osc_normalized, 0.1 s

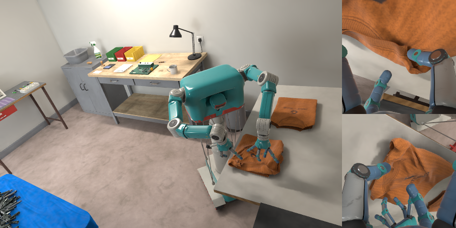R 535 -122 958, -17 26 -95, -44 84 31, 37, tips 0 -25 124, 96 0 108, 0 25 123, -93 0 111. L 597 57 885, 19 -18 -96, -46 85 -25, 38, tips 0 25 123, 96 0 108, 0 -26 123, -94 0 111. Base. Camera 1563 -469 2000, -84 7 -54, 23 94 -23

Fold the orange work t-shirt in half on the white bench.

[0.000, 0.000, 0.000, 0.000, 0.000, 0.000, 0.41, 0.000, 0.000, 0.000, 0.000, 0.000, 0.000, 0.000, 0.000, 0.000, 0.000, 0.000, 0.000, -0.006, -0.003, -0.036, -0.003, 0.006, -0.005, 0.40, 0.000, 0.000, 0.000, 0.000, 0.000, 0.000, 0.000, 0.000, 0.000, 0.000, 0.000, 0.000, 0.000, 0.000, 0.000]
